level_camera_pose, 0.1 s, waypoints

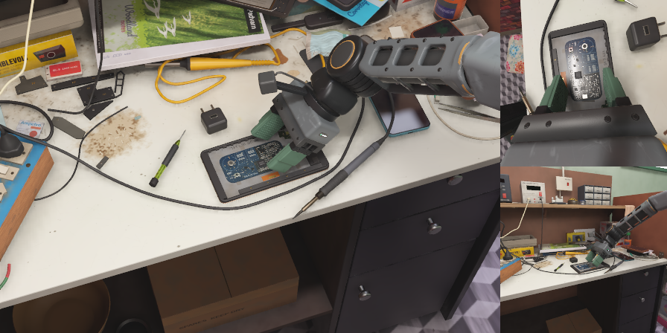R 32 952 687, -66 70 -26, -36 1 93, 57. Camera 978, 0 83 56, 100 0 0
R508738422434570474464501593057

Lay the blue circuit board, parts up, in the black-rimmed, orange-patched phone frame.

R508738422434571475464500593057
